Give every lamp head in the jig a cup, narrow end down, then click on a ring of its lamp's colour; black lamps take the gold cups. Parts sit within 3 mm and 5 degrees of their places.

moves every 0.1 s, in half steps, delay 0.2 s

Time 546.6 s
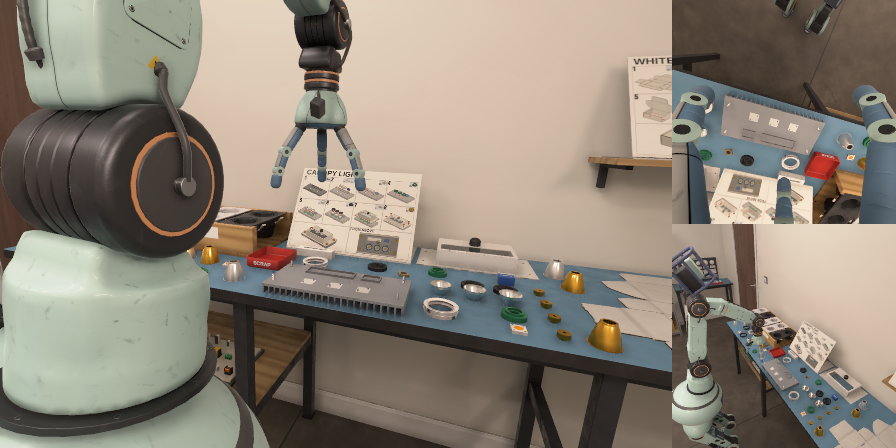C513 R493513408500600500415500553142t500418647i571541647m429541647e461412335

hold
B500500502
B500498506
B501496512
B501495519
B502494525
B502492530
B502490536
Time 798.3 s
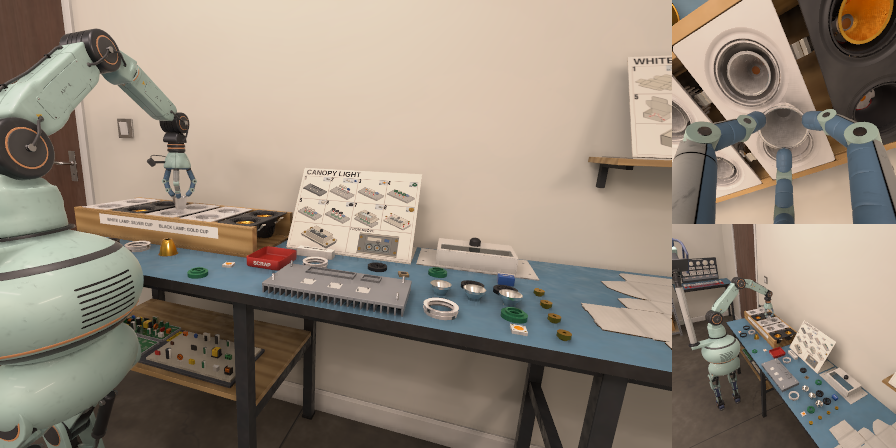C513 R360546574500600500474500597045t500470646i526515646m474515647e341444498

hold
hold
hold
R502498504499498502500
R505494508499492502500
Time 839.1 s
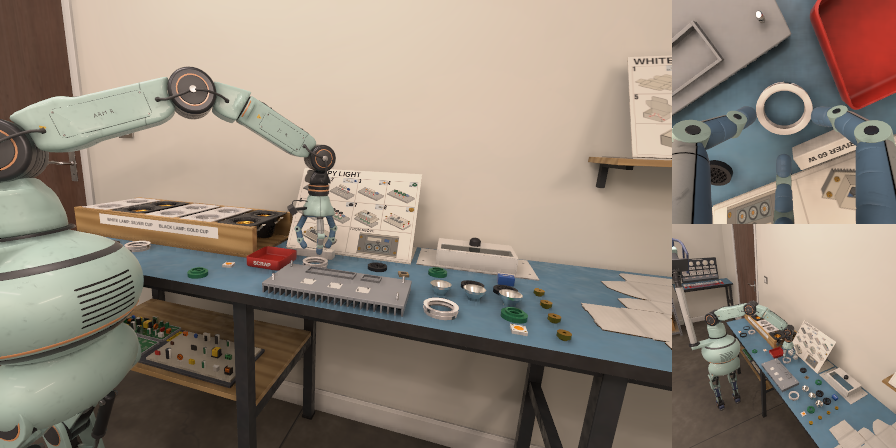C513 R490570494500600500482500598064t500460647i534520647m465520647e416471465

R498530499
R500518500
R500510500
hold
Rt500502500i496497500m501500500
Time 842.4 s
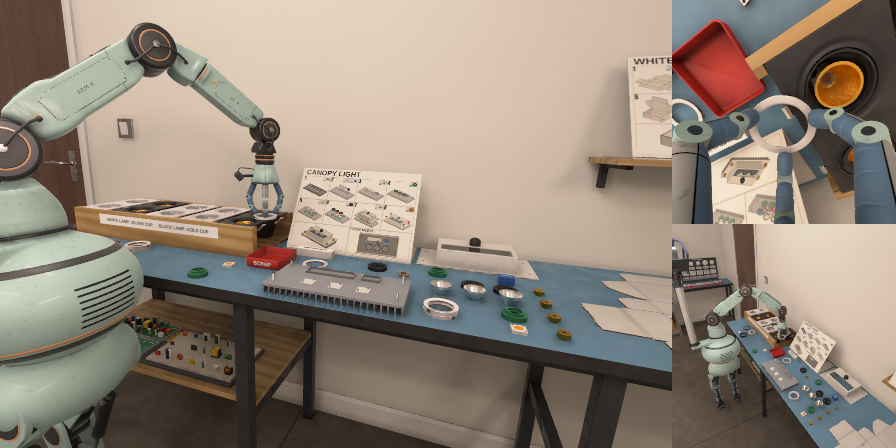C513 R445551527500600500482500598056t500464646i531518646m470519646e387446480

R417494566
R417494566
R418494564
R417492566
R415492565
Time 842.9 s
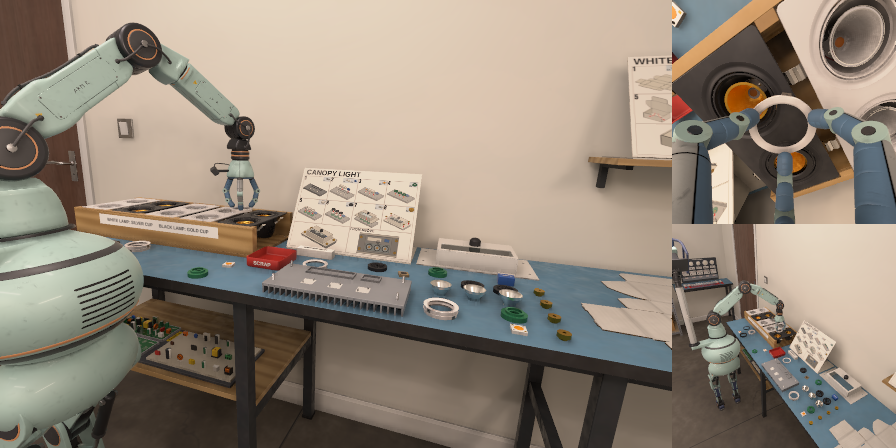C513 R422549546500600500482500598056t500464646i531518646m470519646e373443488

R415494565
R418494564
R417494566
R417494566
R417494566
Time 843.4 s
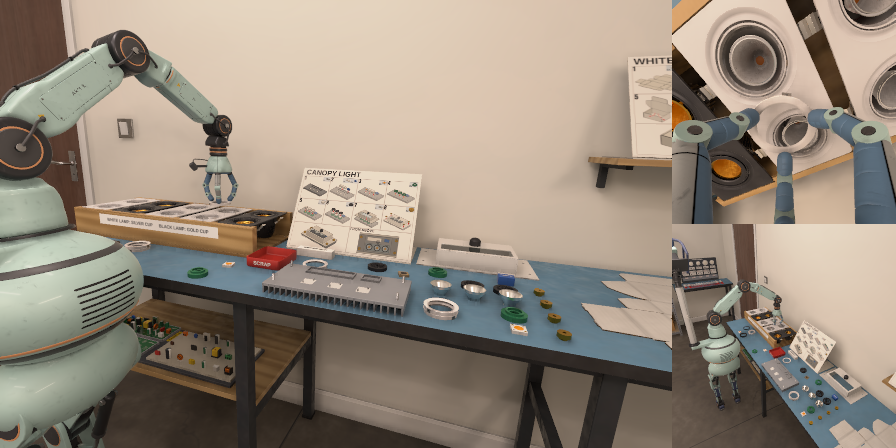C513 R399547564500600500482500598056t500464646i531518646m470519646e361445495

R415494565
R420496561
R430508556
R448516543
R468522525
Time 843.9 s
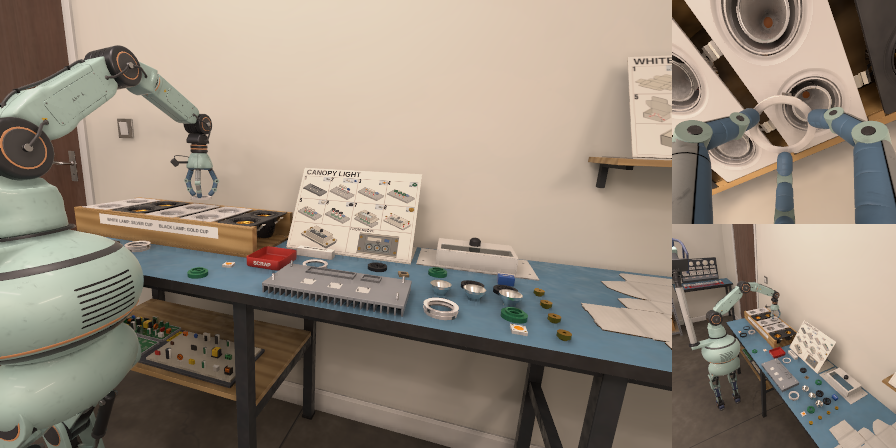C513 R376546582500600500482500598056t500464646i531518646m470519646e351452503

R486520510
hold
R500502500
hold
hold
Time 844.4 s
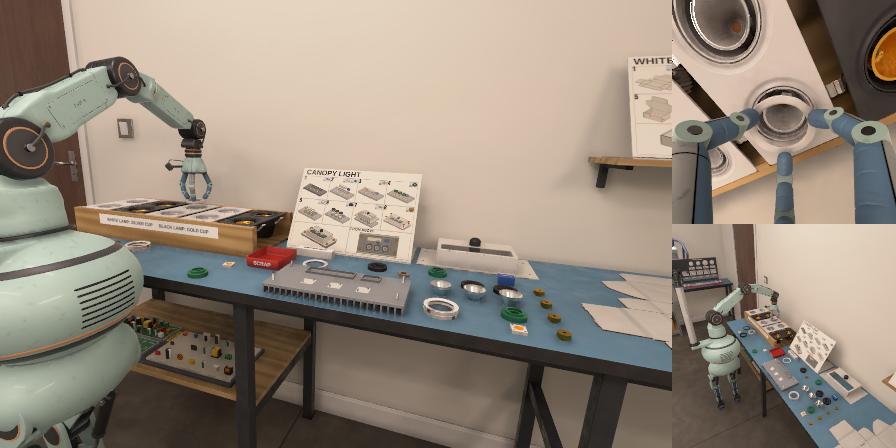C513 R370550586500600500482500598056t500464646i531518646m470519646e348458507

R502504501
R502508501
R501516503
R501522503
R501522503
R501518503
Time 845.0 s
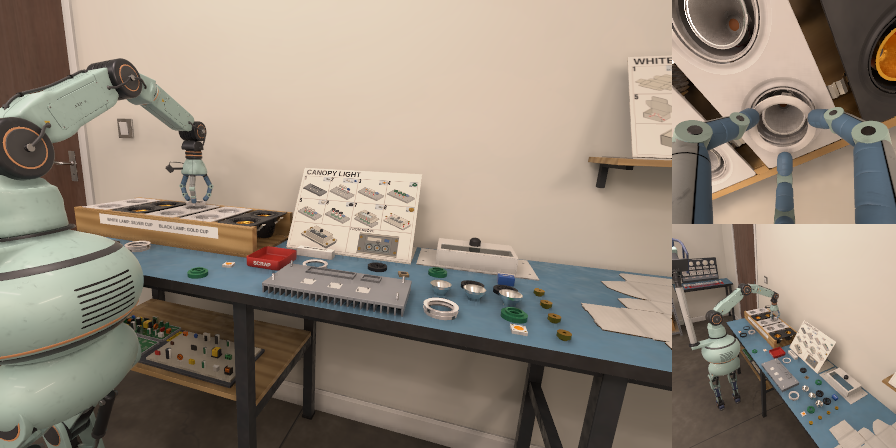C513 R370553587500600500482500598056t500464646i531518646m470519646e348459508

R500514500
hold
R500502500
hold
hold
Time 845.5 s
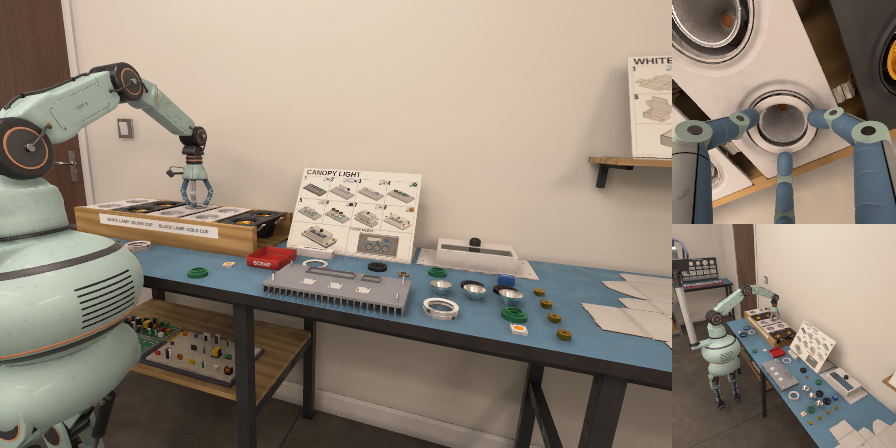C513 R370557587500600500482500598056t500464646i531518646m470519646e348461509

hold
R500502500
R500506500
R500510500
R500514500
R500518500
R500526500
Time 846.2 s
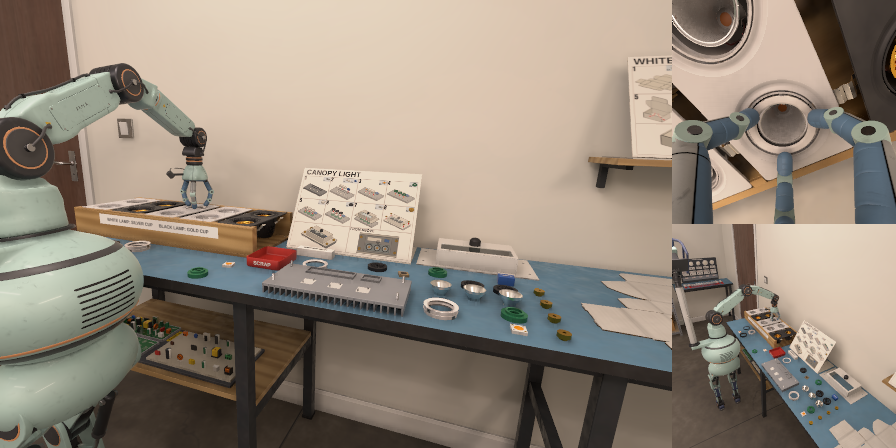C513 R370558587500600500482500598056t500463646i531518646m470519646e348462509

R500528500
R500528500
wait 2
R501522498
R501514498
R500506500
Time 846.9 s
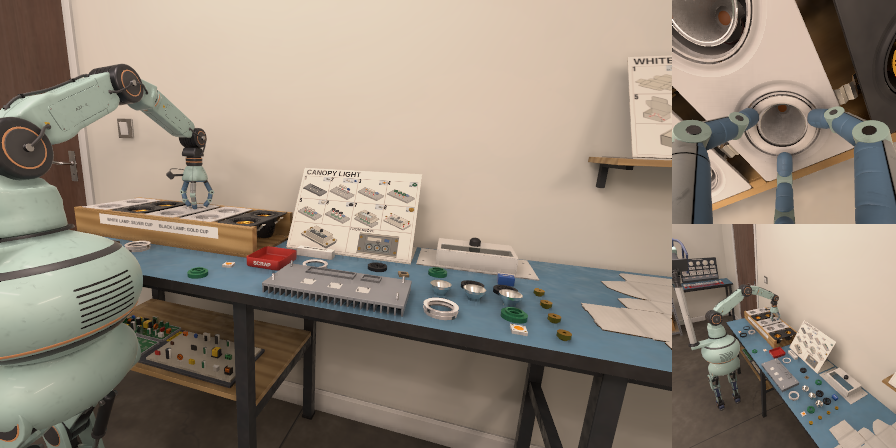C513 R370558587500600501482499598056t500463646i531517645m470518645e348462510

R500498500
R498496499
hold
hold
hold
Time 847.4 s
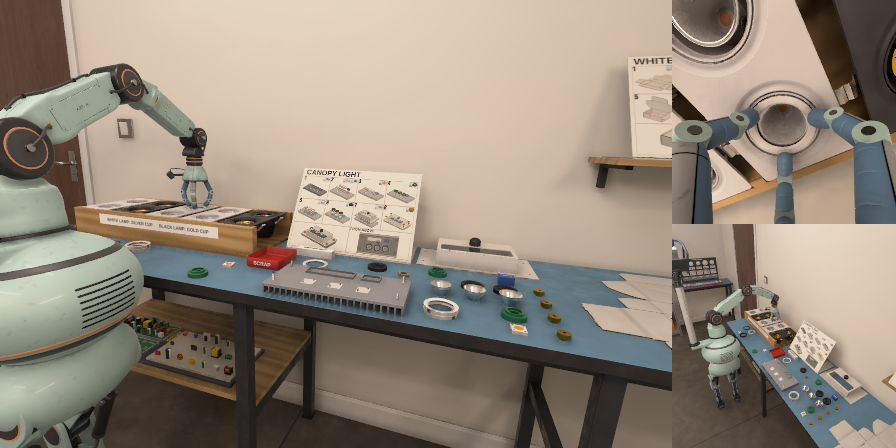C513 R370558587500600500482500598056t500463646i531518646m470519646e348461509

Rt500508498i491495498m508494498
Rt500503499i496498499m503497499
Rt500499500i502501500m498500500
Rt500497501i504502501m496501501
R500500500m495501501
Rt500498500m497501500
Rm498501500
hold
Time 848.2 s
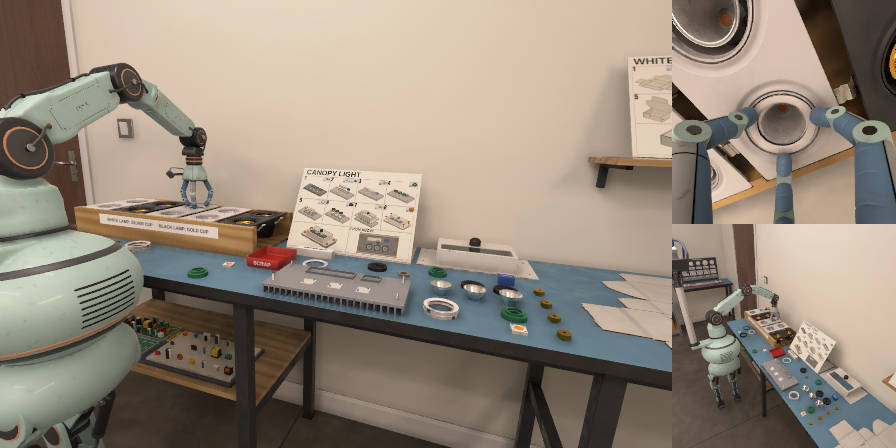C513 R370557587500600500482500598061t500461647i534519647m467519646e348461509

R501498498
R500490496
R493482481498502499500
R483478459498506499500
R472480435500510500500
R464490414500512500500
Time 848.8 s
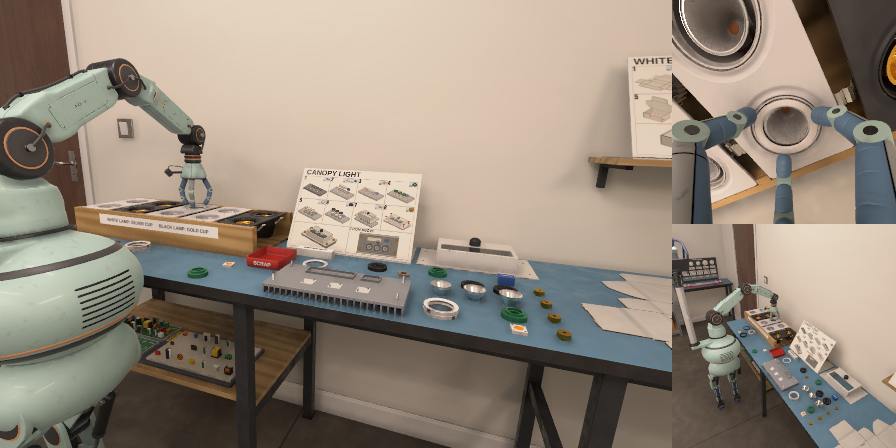C513 R369555584500600500483500599063t500460646i534520647m466520646e348459508

R461496400500512500500
R458498397500512500500
R457500398497514501500
R457500398497514501500
R460500398497514501500
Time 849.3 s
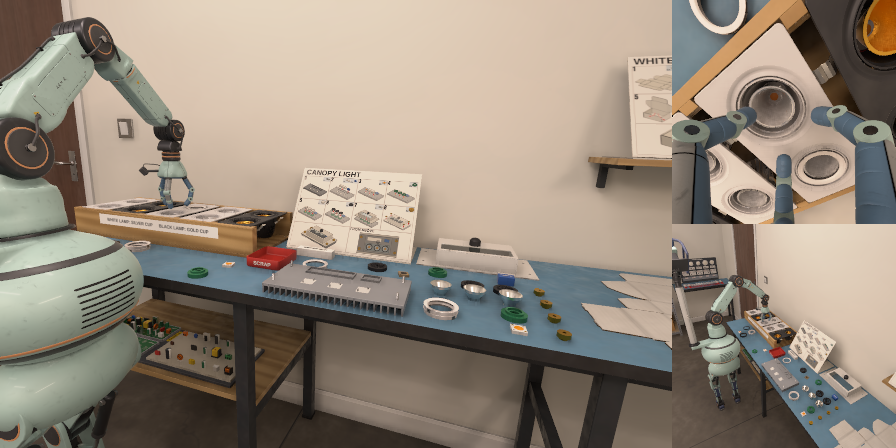C513 R359553560500600501494499600063t500460646i534520647m466520646e340439493

R460498398497514501500
R460504405497512501500
R464516414498512499500
R473536434498514499500
R485558460499514502500
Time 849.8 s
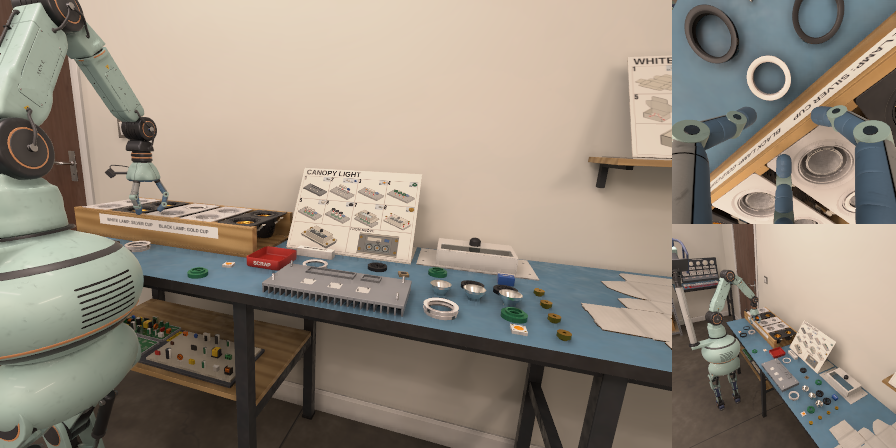C513 R348553533500600500507500600063t500460646i534520647m466520646e332426477

R493564481499510502500
R499550494500506500500
R500528500500504500500
hold
R500502500
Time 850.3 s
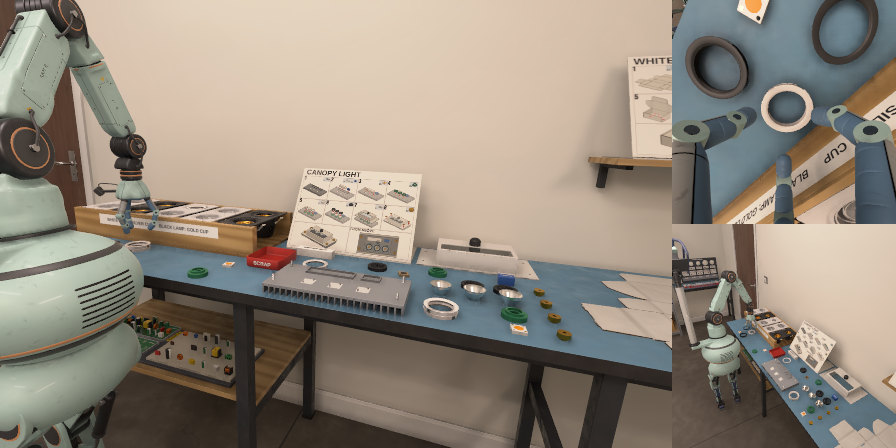C513 R345567525500600500517500599063t500460646i534520647m466520646e331429481

hold
hold
R499510502
R498524503
R499538506
R499544506
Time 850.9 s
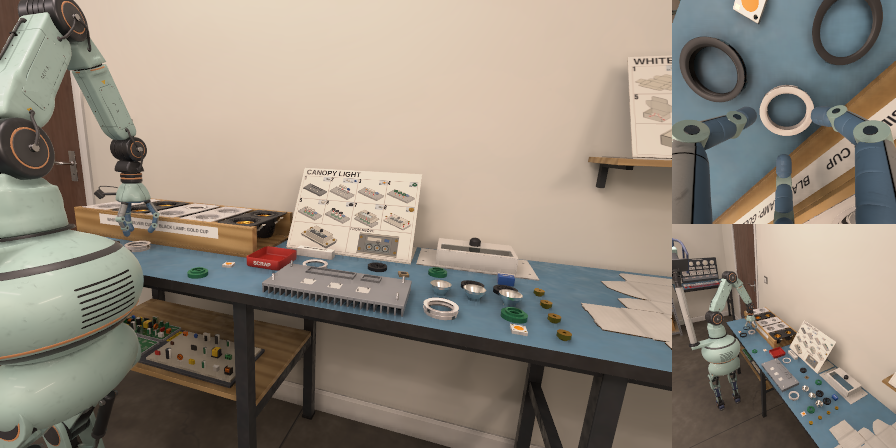C513 R344569525500600500517500599063t500460646i534520647m466520646e331430483

R498538503
R499522502
R500510500
hold
R500502500
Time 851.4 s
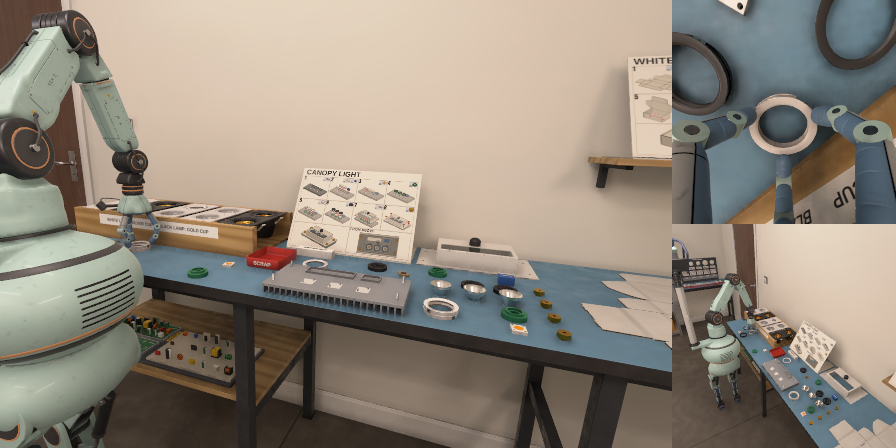C513 R344578526500600500517500599063t500460646i534520647m466520646e331436490

Rt500505500i499500499m504498500
Rm500500501
hold
Rt500501500m501499500
Rt500504499i495497499m506496498
Rt500507498i491494498m511493497
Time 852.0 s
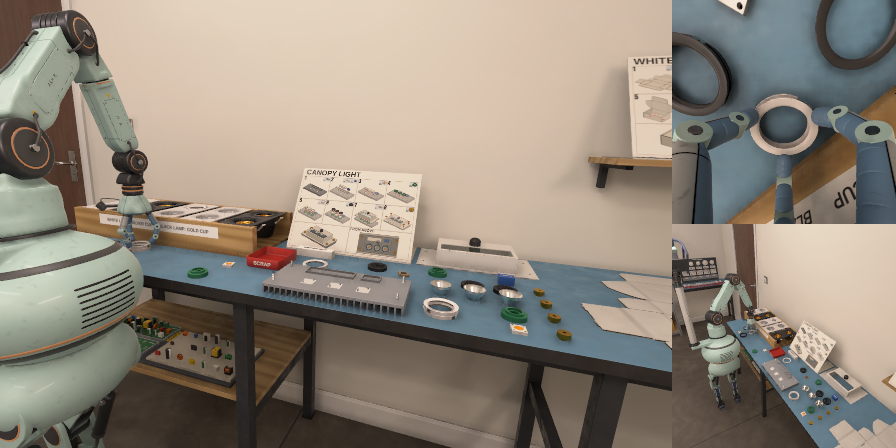C513 R344578526500600500517500599062t500463647i534520646m466520647e331436490

Rt500509498i488493498m513492497
hold
Rt500507498
Rm511494497
hold
R500502500
R500494500
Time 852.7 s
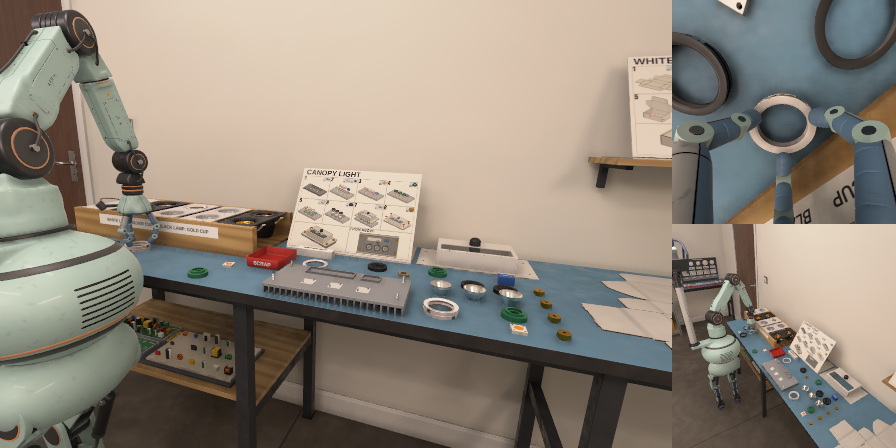C513 R344578526500600500517500599056t500465646i532518646m468518646e331436490

R501478498
R501448498
R500424500
R494414506
R483418516
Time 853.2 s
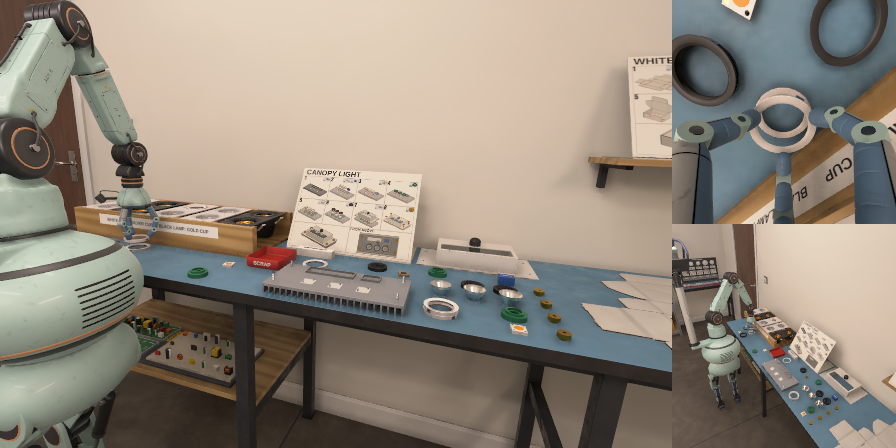C513 R344569526500600500517500599056t500465646i532518647m469518646e331432486

R466436536
R450462551
R437478567
R430486575
R428488575
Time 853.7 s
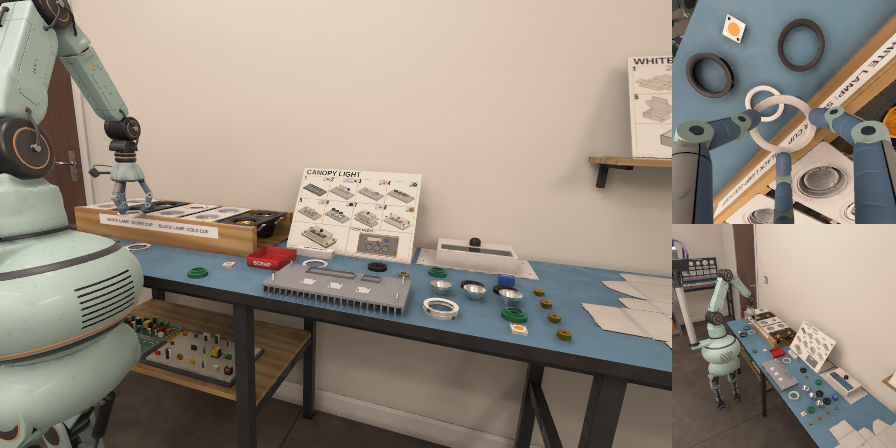C513 R335552535500600500517500599056t500465646i532518647m469518646e327425475

R427490577
R427490577
R427490577
R428488575
R428488575
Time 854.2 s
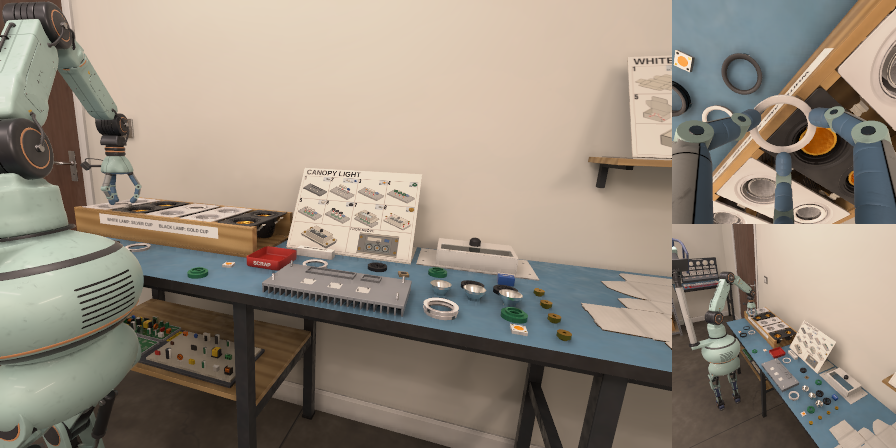C513 R315549556501600500517500599056t500465646i532518647m469518646e320433485

R428490575
R428492575
R438500565
R452512550
R471518532
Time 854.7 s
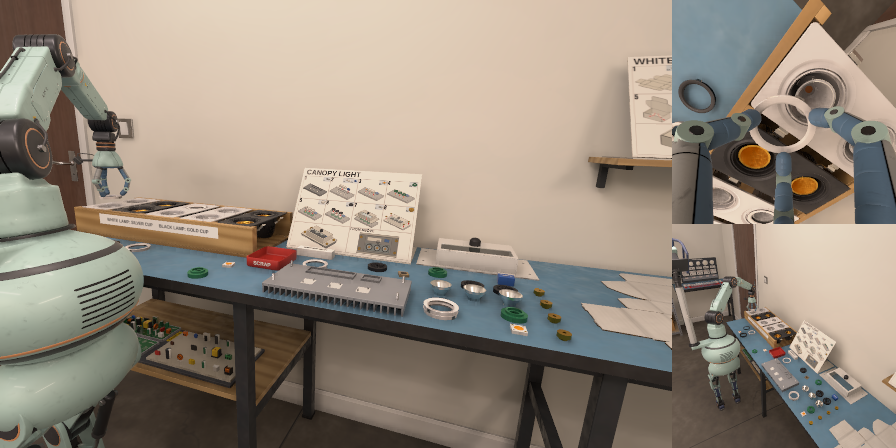C513 R295547576500600499517500599056t500465646i532518647m469518646e312447497

R483518516
R495510504
hold
hold
R500500500
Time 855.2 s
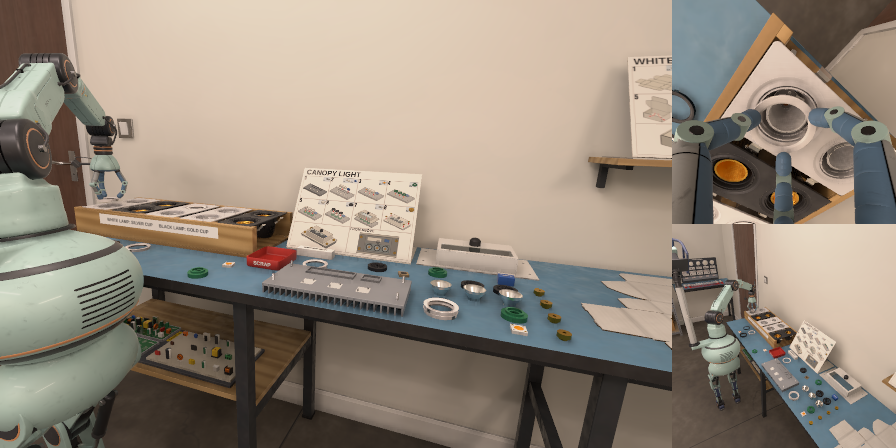C513 R290550582500600500517500599056t500465646i532518647m469518646e309457503

hold
R499502502
R501504503
R501508503
R501512506
R501516506
R501520503
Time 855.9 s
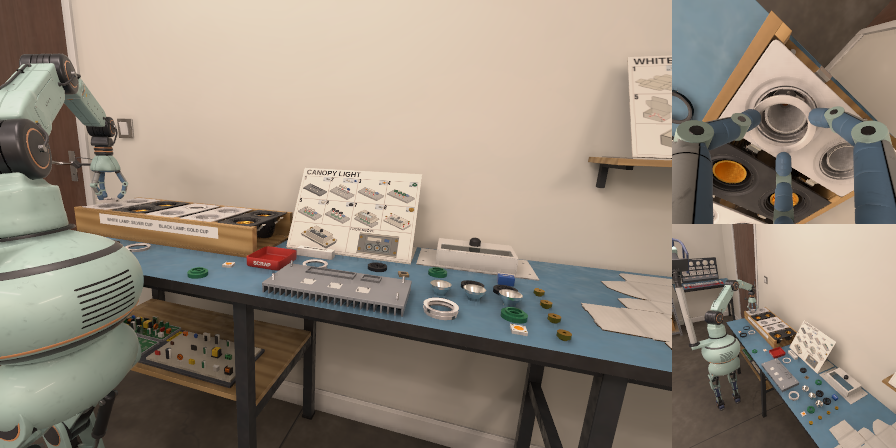C513 R290551583500600500517500599056t500465646i532518647m469518646e309458503

R501518503
R499514502
R500510500
R500508500
hold
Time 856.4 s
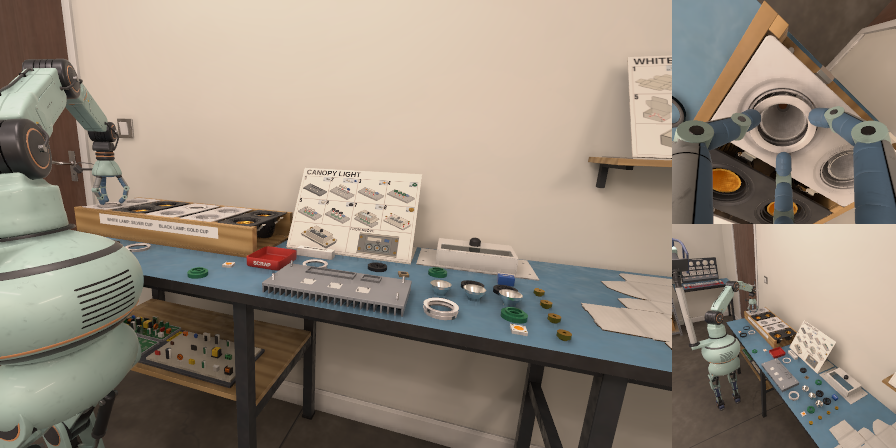C513 R290556584500600500517500599056t500465646i532518647m469518646e309460505

hold
hold
R500502500
R500504500
R500510500
R500514500
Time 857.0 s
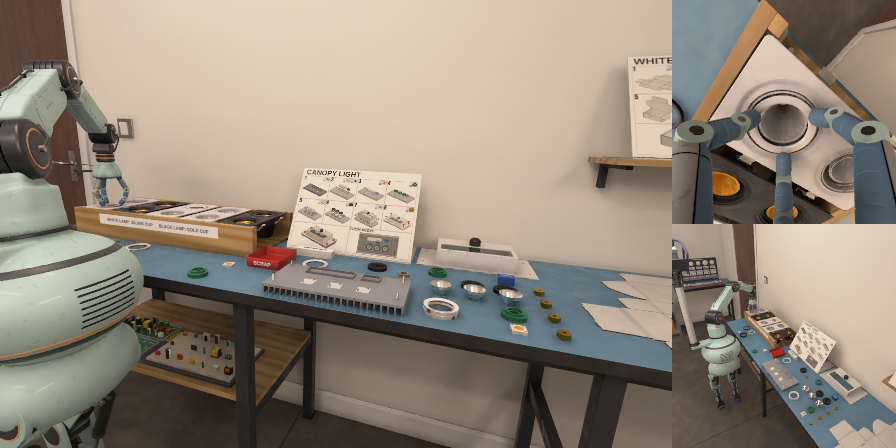C513 R290557584500600500517500599056t500465646i532518647m469518646e309461505

R500520500
R500526500
R500530500
R501530498
hold
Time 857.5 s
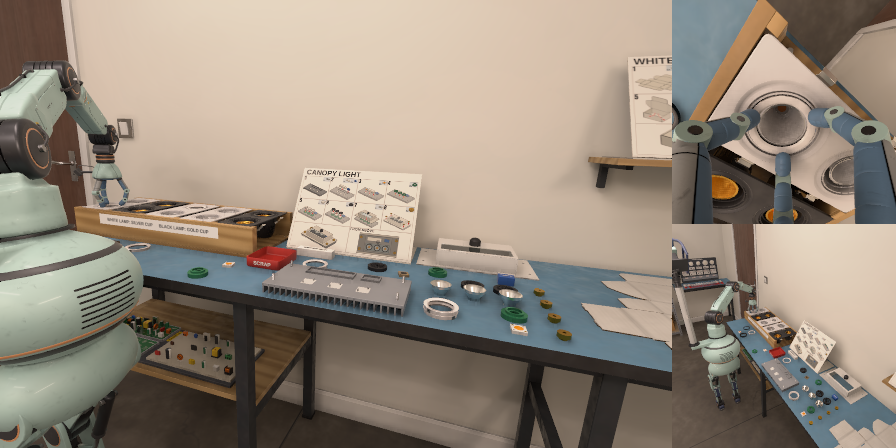C513 R290558584500600501517499599056t500464646i532518646m468517646e309461505

R500528500
R500522500
R500516500
R500506500
R501498498
R501498498
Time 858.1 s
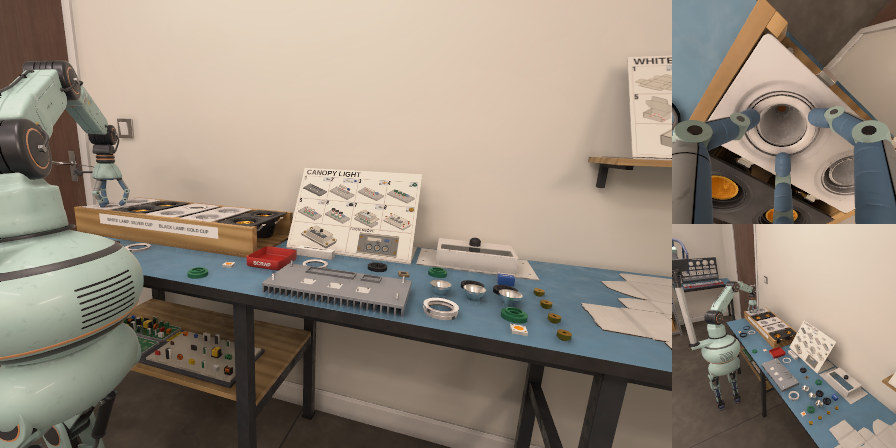C513 R290558584500600501517499599056t500464646i532518646m468517646e309461505

R500498500
hold
R500498500
hold
Rt500505499i493496498m507496498
R500500500t500499500i498499499m502500499
Rt500496500i502501500m498502500
Ri503502500m497503500
Rt500497501m497502501
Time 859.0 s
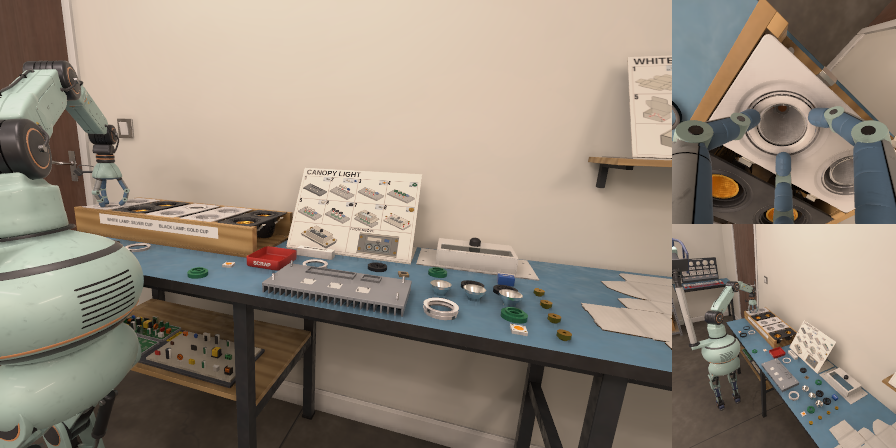C513 R290558584500600500517500599056t500464646i532518646m468518646e309461505

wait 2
R500500500i502502500
R500492500i502502501
R501480498i502502501
R507466488i501500500
R514462473i499499500
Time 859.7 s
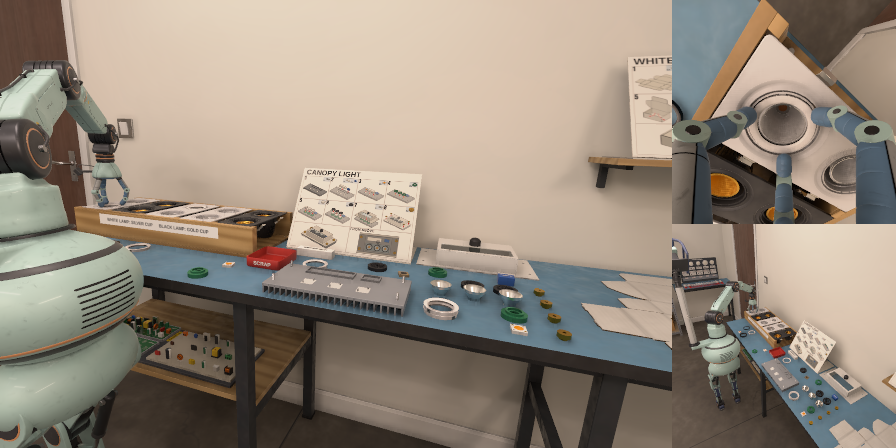C513 R290557584500600500517500599063t500460647i534520646m466520647e309461505

R523472451
R534488429
R544502414
R547508409
R545512408
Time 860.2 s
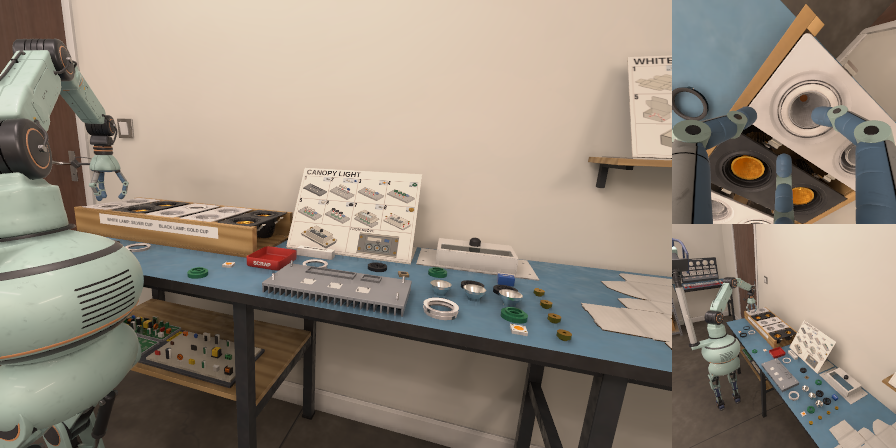C513 R295550573500600501517499599063t500460647i534520647m466520647e311448496

R546512406
R546512406
R544514410
R541524419
R532538433
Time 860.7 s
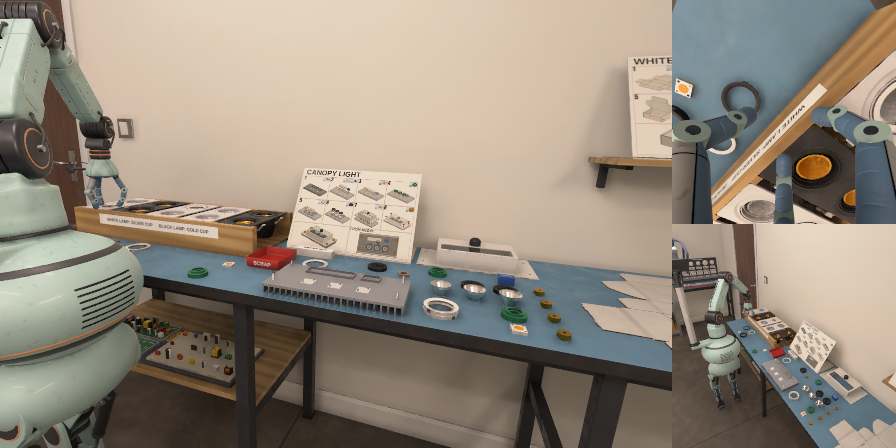C513 R307553548500600501517499599063t500460647i534520647m466520647e315432482

R521554459
R510564480
R504556493
R501538498
R501518498
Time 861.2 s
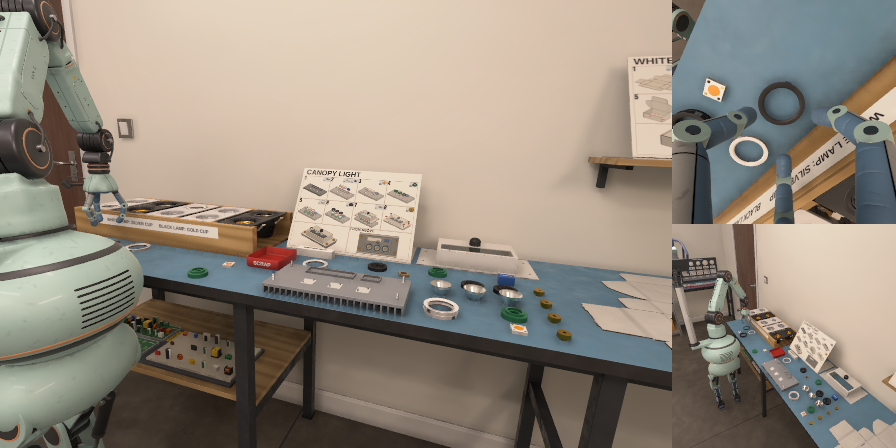C513 R315565533500600500517500599063t500460647i534520647m466520647e317431481

R500504500
hold
hold
R500512500
R500524500
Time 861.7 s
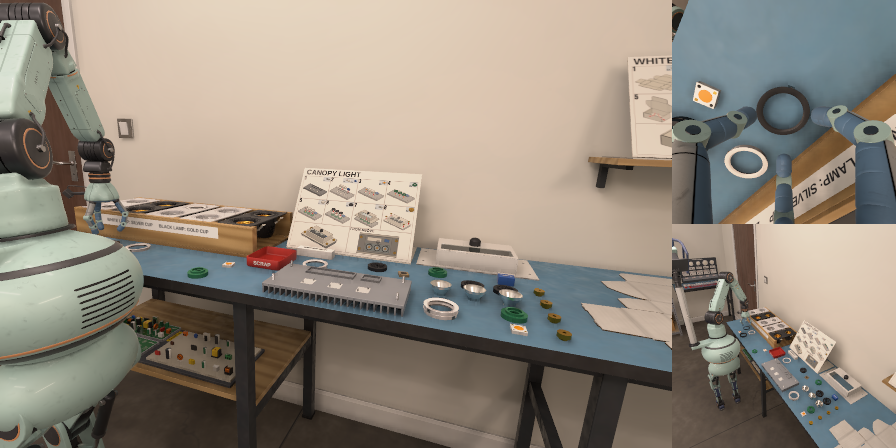C513 R315570533500600500517500599063t500460647i534520647m466520647e316434484

R500536500
R500544500
R500538500
R500524500
hold
